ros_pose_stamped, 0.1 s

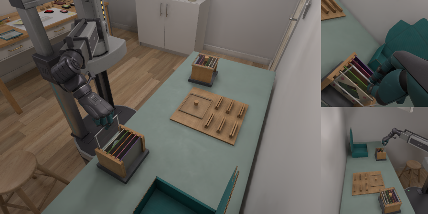R 529 -437 198, 6 -10 -99, 100 5 6, 0, tips 16 42 121, 22 54 121, 6 53 122, -8 29 68, -17 28 72. Base. Camera 946 -759 747, -37 63 -69, 87 50 0
pose: {position: {x: 0.5287, y: -0.4370, z: 0.1984}, orientation: {x: 0.689, y: 0.722, z: -0.015, w: 0.056}}
gripper: {position: 0.0000}
thumb: {thumb_x: 0.0155, thumb_y: 0.0424, thumb_z: 0.1213}
index: {index_x: 0.0224, index_y: 0.0536, index_z: 0.1208}
middle: {middle_x: 0.0064, middle_y: 0.0529, middle_z: 0.1225}
ring: {ring_x: -0.0075, ring_y: 0.0289, ring_z: 0.0683}
little: {little_x: -0.0166, little_y: 0.0281, little_z: 0.0716}
base: {forward: 0.0000, left: 0.0000, turn_left: 0.000}

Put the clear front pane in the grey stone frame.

pose: {position: {x: 0.5277, y: -0.4365, z: 0.1856}, orientation: {x: 0.689, y: 0.721, z: -0.006, w: 0.072}}
thumb: {thumb_x: 0.0232, thumb_y: 0.0821, thumb_z: 0.0912}
index: {index_x: 0.0187, index_y: 0.0314, index_z: 0.1097}
middle: {middle_x: 0.0041, middle_y: 0.0308, middle_z: 0.1074}
ring: {ring_x: -0.0081, ring_y: 0.0286, ring_z: 0.0677}
little: {little_x: -0.0140, little_y: 0.0290, little_z: 0.0717}
base: {forward: 0.0002, left: 0.0000, turn_left: 0.000}
